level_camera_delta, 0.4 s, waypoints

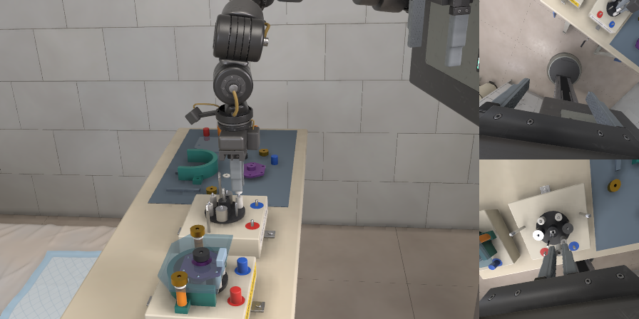R -26 510 998, 0 100 1, 14 -1 99, 13. L 283 220 853, 0 100 0, -18 0 98, 110. Base. Camera 623, -2 42 91, 100 4 0

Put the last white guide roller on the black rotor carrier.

R495502475499500501488 L500500500 B500500500
